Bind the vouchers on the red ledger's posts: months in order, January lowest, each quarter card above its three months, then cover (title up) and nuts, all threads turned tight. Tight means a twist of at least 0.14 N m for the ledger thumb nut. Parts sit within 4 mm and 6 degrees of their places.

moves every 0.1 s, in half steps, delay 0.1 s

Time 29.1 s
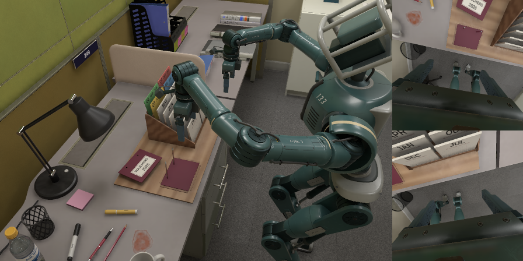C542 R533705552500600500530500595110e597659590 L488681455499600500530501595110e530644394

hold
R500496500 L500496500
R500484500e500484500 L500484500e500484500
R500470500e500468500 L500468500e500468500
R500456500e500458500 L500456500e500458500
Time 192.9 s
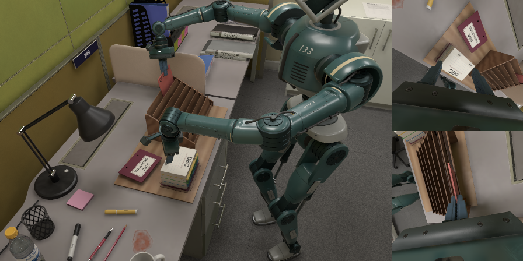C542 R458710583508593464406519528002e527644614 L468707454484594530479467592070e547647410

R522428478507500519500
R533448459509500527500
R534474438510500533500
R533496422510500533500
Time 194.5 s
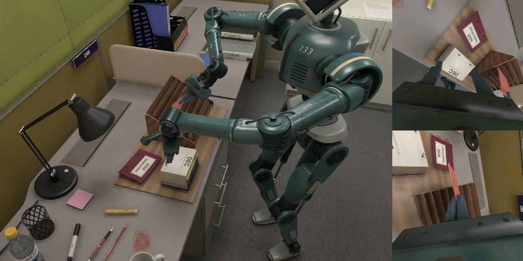C542 R480709520427567489432429520002e516650598 L468707453484594530479467592070e547647410

R517534407511498536500
R517536407511498536500
R515538410511500536500e504558371
R513538410510500535500e516552373
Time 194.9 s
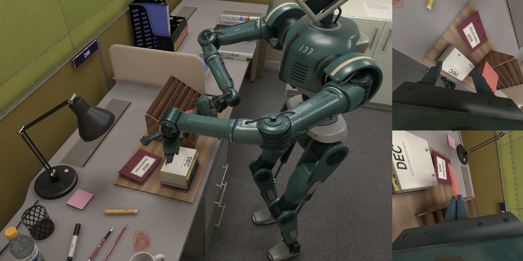C542 R483716500411546493454412513002e511663571 L468707453484594530479467592070e547647410

R513538408510498535500e532552379
R513540410510498535500e546554384
R511540417509498531500e555550396
R507540428508500525500e559546414
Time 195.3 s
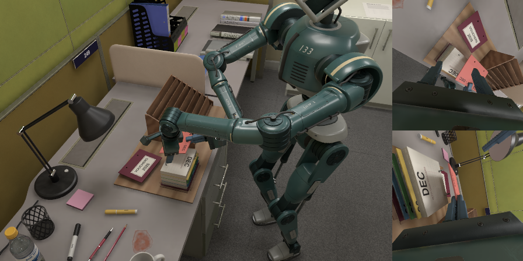C542 R486725481402520496479402506002e517675544 L468707454484594530479467592070e547647410

R502532450506500515500e548536443
R500524473503498505500e528524473
R498512490e511512493
R500506498500500500500
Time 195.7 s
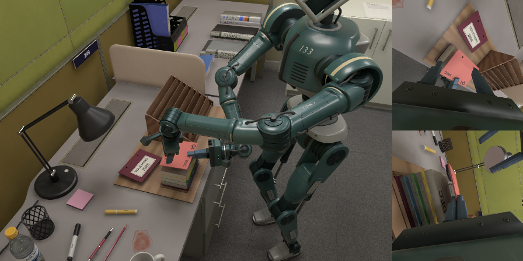C542 R487731469400508496492400501002e527683531 L468707453484594530479467592070e547647410

hold
hold
R499502502500500498500
R500504502499500496500
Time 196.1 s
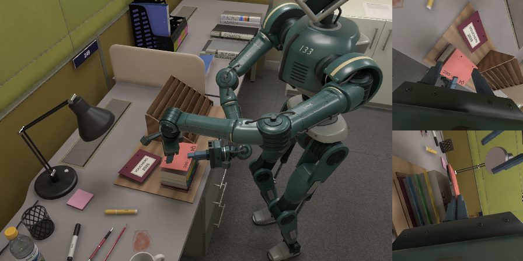C542 R487732469400508496492400502002e528684530 L468707453484594530479467592070e547647410

R500508500499500494500
R500512500498500492500
R498514500498500490500
R500510500497500488511
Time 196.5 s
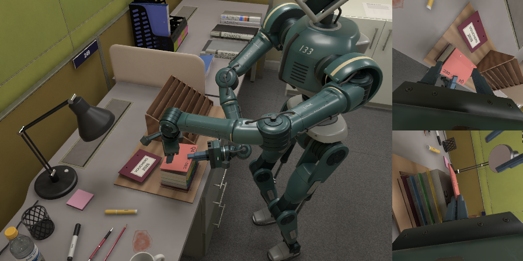C542 R487734469401512496487401503002e528684531 L468707453484594530479467592070e547647410

R500506500
hold
hold
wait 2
R512500499
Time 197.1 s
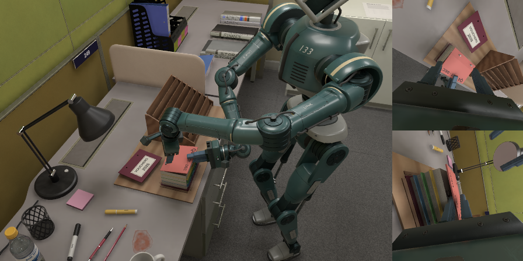C542 R487735469401517496483401504013e527684532 L468707453484594530479467592070e547647410

R524498498
R541490500500498498500
R549478507499496496500
R537466518502486489500
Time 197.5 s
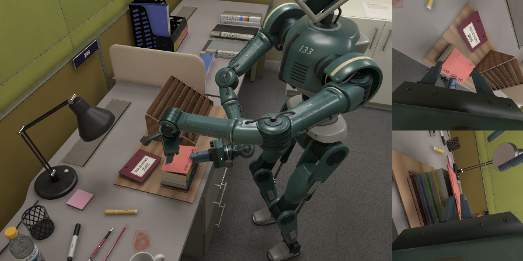C542 R492734469402517495483402504013e527684532 L468707453484594530479467592070e547647410

R519460528504476481540e443452561
R499460531506468472540
R489464530509462467540
R486468528512458464533
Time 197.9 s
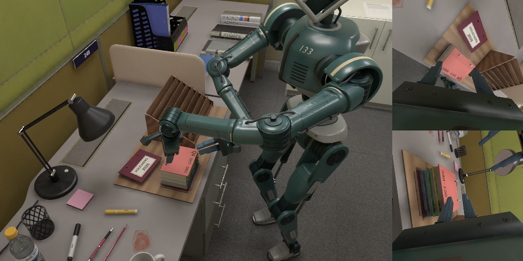C542 R497727474407531480469405498027e517676544 L468707454484594530479467592070e547647410

R489468530514458466500
R491466531517458467500e470398598
R491468531519456467500e484394586
R492468533523456468500e495392573
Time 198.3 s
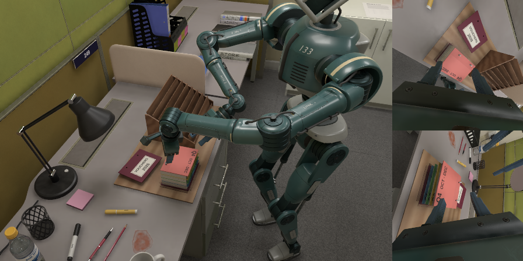C542 R494720481428556459450417476060e508657566 L468707454484594530479467592070e547647410

R492466535526458471500e504388559 Le502500500
R494466536526458473500e510380535
R494468536527458475500
R492470535528462479500e521384493
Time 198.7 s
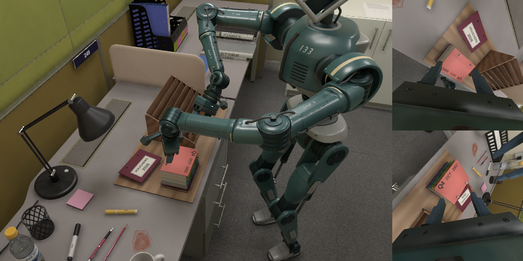C542 R493713488457577453446436445060e508632579 L468707454484594530479467592070e547647410

R489468531525466484500e520414491
R491470531525468486500e514458507
R492472533527466485500e505500521
R492472537532462486500e501514520
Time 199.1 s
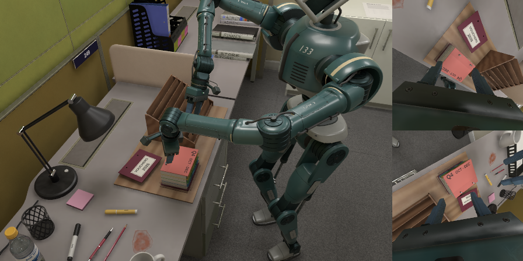C542 R490706496479589460457455422060e512614579 L468707453484594530479467592070e547647410

R493468541534458488500e500508508
R492462543536456489500e501494494
R490460544537456493500e500484482
R488464542534458496500e501480477
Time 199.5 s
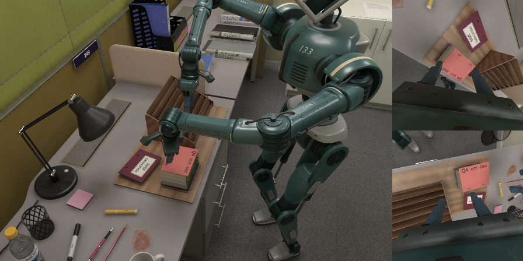C542 R488699504496598480479479404060e513616581 L468707454484594530479467592070e547647410

R488472534526468498500
R491482523518480500500
R495490512511490502500
hold
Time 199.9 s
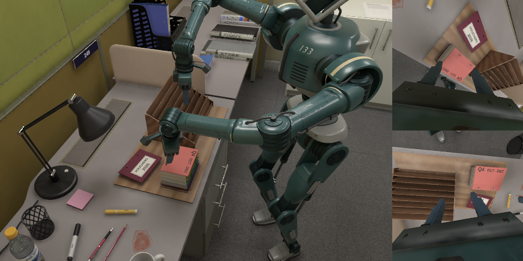C542 R486692511501600499503499400060e513612577 L468707453484594530479467592070e547647410

hold
hold
B501503497
B504508492
B507514486
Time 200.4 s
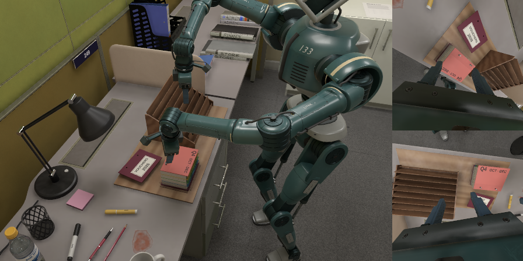C542 R486692512501600501504501400060e513612577 L468707454484594530479467592070e547647410

B509519480
B511524475
B514528471
B516531467
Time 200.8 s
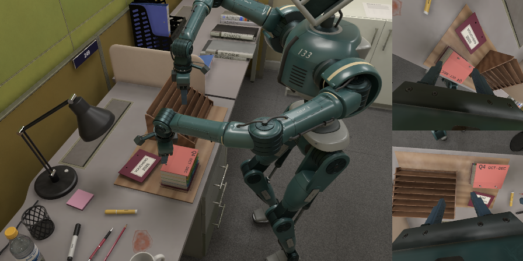C542 R485692511501600501498501400060e515612574 L464707453485594531484467593070e540647405

B517534464
B517535463
B517536463
B517535463
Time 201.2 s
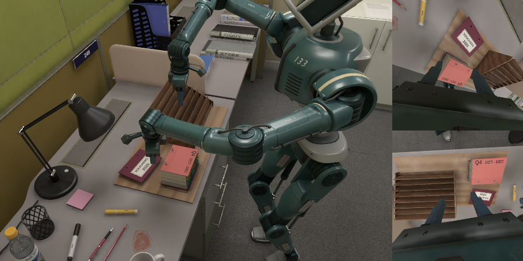C542 R482692508501600501488501401060e519612568 L455707453489594532494467594070e526647398

B517533465
B516531467
B514528470
B512525474
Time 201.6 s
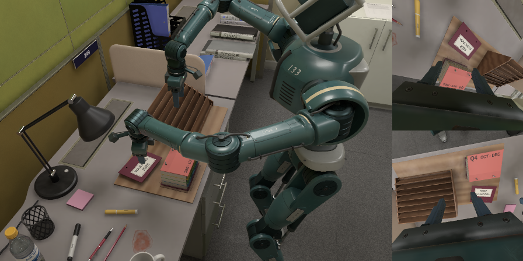C542 R479692506501600501477501403060e522612561 L446707454492594533504467594070e511647391

B509520480
B506514485
B504508491
hold
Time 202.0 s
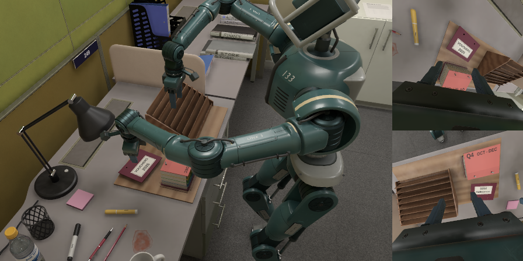C542 R477692504501600501471501404060e524612557 L441707455495594534510467594070e502647388

hold
hold
hold
hold
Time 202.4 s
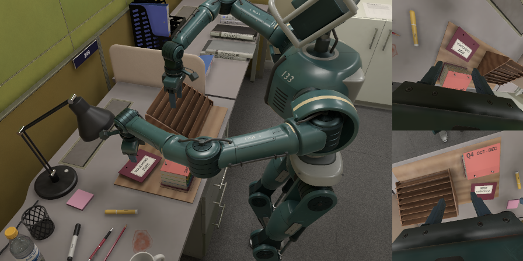C542 R477692505501600501470501404060e524612557 L441707456495594534511467594070e501647388

hold
R500504500 L500504500
R500516500e500516500 L500516500e500516500
R500530500e500532500 L500530500e500532500
R500544500e500542500 L500544500e500542500
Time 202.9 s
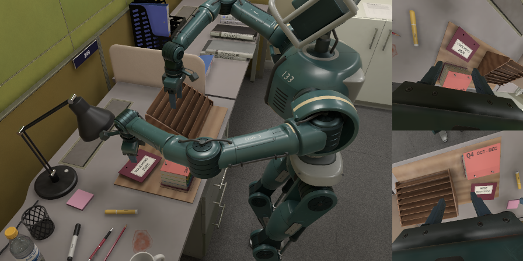C542 R477693505501600500470501404060e524613557 L441708456494594534511467594070e501648388

R500552500e497546499 L500552500e501546502
R500548500e497544499 L500548500e501544502
R500542500e500540500 L500542500e500540500
R500536500e502538499 L500536500e500538500
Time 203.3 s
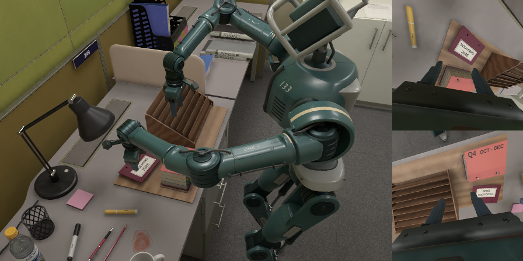C542 R477704505501600501470501404060e523623557 L441719455495594534511467594070e501658388

R500540500e500542500 L500540500e500542500
R500542500e500544500 L500542500e500542500
R498542501e500544500 L500544500e500542500
R500542500e500542500 L501542502e500544500
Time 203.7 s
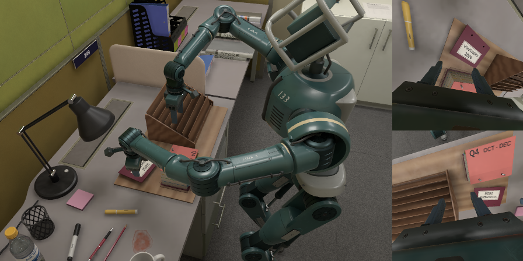C542 R477713505501600501471501404060e524632557 L441727455495594534511467594070e501667388

R500538500e500540500 L500538500e500540500
R500528500e503534501 L500528500e499534498
R500514500e503520501 L500514500e499520498
R500502500
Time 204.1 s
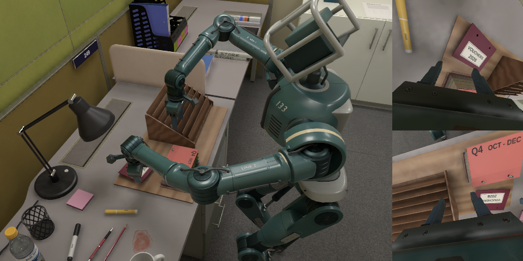C542 R477721505501600501470501404060e524640557 L441736456495594534511467594070e501675388

hold
hold
hold
hold
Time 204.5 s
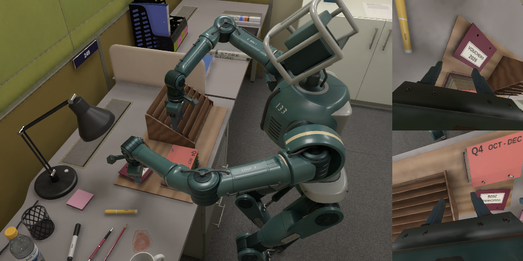C542 R477721505501600500470501404060e524641557 L441736456495594534511467594070e501676388

hold
L498502501500498500500
L497502499500494500500
L496504498500488500500
L493504497502484499500
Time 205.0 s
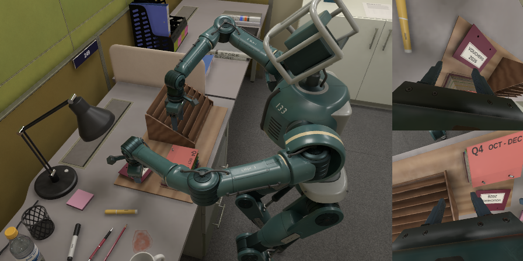C542 R477721505501600501470501404060e524641557 L440736456494594534508467594070e501676388

L492504498503482501500
L492506498503480501500
L491506497503476501500
L488506496504470499500
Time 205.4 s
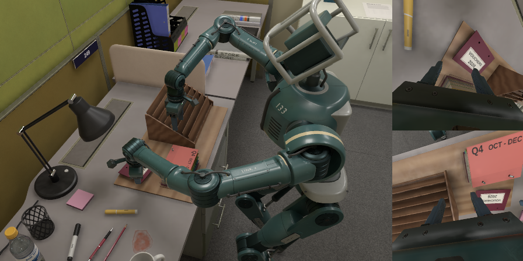C542 R477721505501600501470501404060e524641557 L439737455489593534494465594070e501676387

L487506499506468498500e499492496
L487508499509466499500
L486508497509464499500
L488510496511460498500
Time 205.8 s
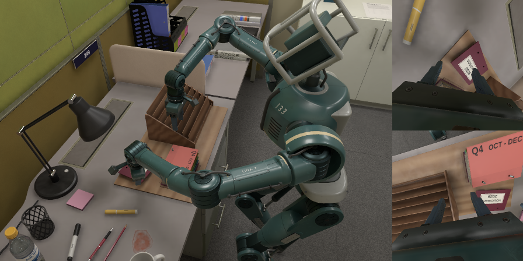C542 R477721505501600501470501404060e524641557 L436738455481592535472460587070e501675385

L487508499513458498500e502494489
L486508497515456497500e504490488
L486506497518456495500e504496488
L486506497521454496500e502496489
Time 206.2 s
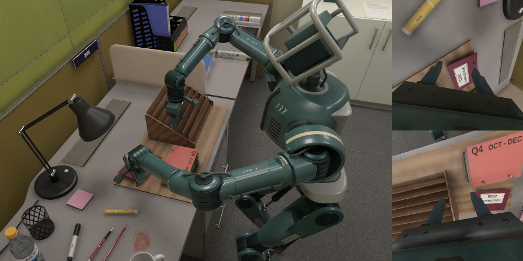C542 R477721505501600500470501404060e524641557 L433740454471588537446453570070e502675383

L486506497523452495500e504496488
L486504497526452492500e504498488
L485504495529452493500e502500489
L485502495531450492500e504496488
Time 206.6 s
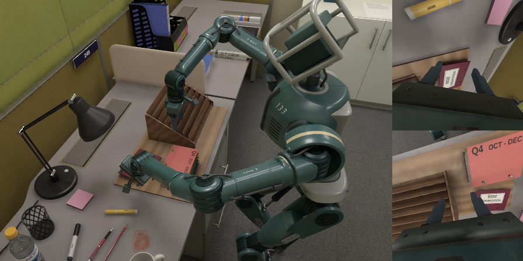C542 R477721505501600500470501404060e524641557 L430741454461583541424446537070e503674381

L485500495535450491500e502498489
L485500495537452490500e504500488
L485498495538454489500e506500487
L487496494542456487500e504500488
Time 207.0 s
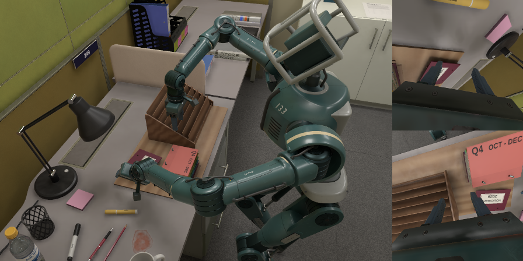C542 R477721505501600501470501404060e524641557 L427741453451574545415448494070e504674378

L491496497542458484500e503498491
L493496497546460482500e503496491
L497494499546464482500e506500487
L499494498546466479500e506500487
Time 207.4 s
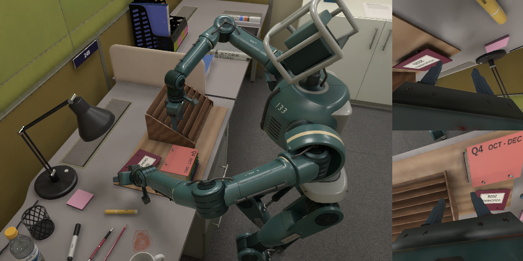C542 R477721505501600500470501404060e524641557 L425740452444565552418467453070e504673376

L502494499547468477500e504498488
L504492499549470476500e502498489
L507494500549474476500e504500488
L509494499547476474500
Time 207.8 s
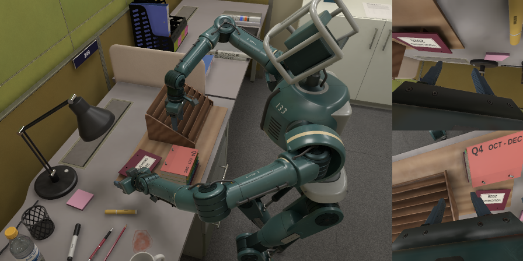C542 R477721505501600500470501404060e524641557 L425739452442554561429502430070e505673373

L511496498544478472500
L512494500544482472500e498482501
L512494500542486470500e502496496
L514494500541488468500e507510486
